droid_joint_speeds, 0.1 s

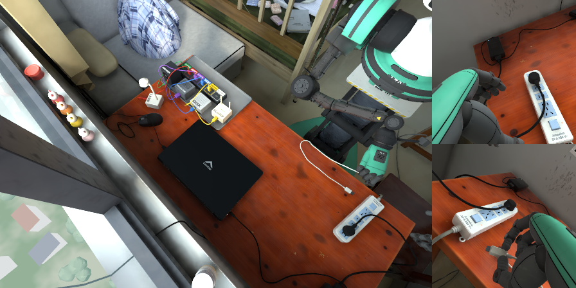R joints 53 8 -77 115 3 -89 66, 388 159 68, 17 14 -98, 92 34 21, 2, tips 18 34 106, 20 57 108, 7 45 62, -10 43 56, -22 42 51. L joints 126 102 -115 123 -91 51 -152, 456 333 162, 1 -37 -93, -100 -1 -1, 80, tips 15 1 124, 21 -94 125, 4 -95 125, -13 -95 122, -28 -95 106. Torso joints 209. Base. Camera 920 -56 878, -26 -31 -91, -72 70 -3

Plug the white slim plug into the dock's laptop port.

[0.22, -0.04, -0.22, 0.03, -0.09, 0.05, -0.37, 1.00, 0.000, 0.000, 0.000, 0.000, 0.000, 0.000, 0.000, 0.000, 0.000, 0.000, 0.000, 0.000, 0.000, 0.000, 0.000, 0.00, 0.00, 0.00, 0.01, 0.00, 0.00, 0.01, 0.16, 0.000, 0.000, 0.000, 0.000, 0.000, 0.000, 0.000, 0.000, 0.000, 0.000, 0.000, 0.000, 0.000, 0.000, 0.000, 0.000, 0.000, 0.000, 0.00]
